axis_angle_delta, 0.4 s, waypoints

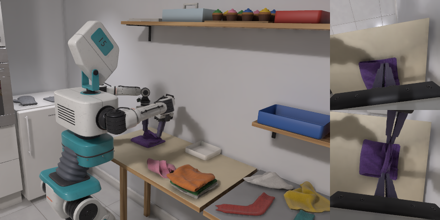R 573 4 845, -7 22 -97, 100 0 -7, 4. L 574 142 845, -7 -10 -99, 100 -1 -7, 5. Base. Camera -647 -1195 1514, 70 66 -28, 69 -72 4

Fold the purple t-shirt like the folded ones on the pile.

right position: 1.5 -0.1 -2.0; rotation: 0.08 -1.00 0.06 0.7; gripper: 0.0
left position: 1.5 0.0 -2.0; rotation: -0.05 -0.99 -0.11 0.8; gripper: 0.0
base: 0.0 0.0 0.0
